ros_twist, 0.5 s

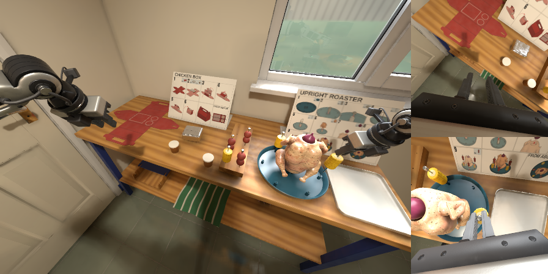R 531 -449 173, 38 5 -92, 14 -99 1, 11. L 466 371 284, 50 7 -86, 14 -99 0, 30. Base. Head 6 41. Camera 124 9 556, 75 8 -66, 11 -99 0

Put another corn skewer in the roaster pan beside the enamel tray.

right_twist: {linear: {x: -0.002, y: 0.001, z: -0.021}, angular: {x: 0.01, y: 0.00, z: 0.00}}
right_gripper: {position: 0.000}
left_twist: {linear: {x: 0.000, y: 0.000, z: 0.000}, angular: {x: 0.00, y: 0.00, z: 0.00}}
left_gripper: {position: 0.030}
cmd_vel: {linear: {x: 0.000, y: 0.000}, angular: {z: 0.000}}
head: {pan: 0.00, tilt: 0.00}
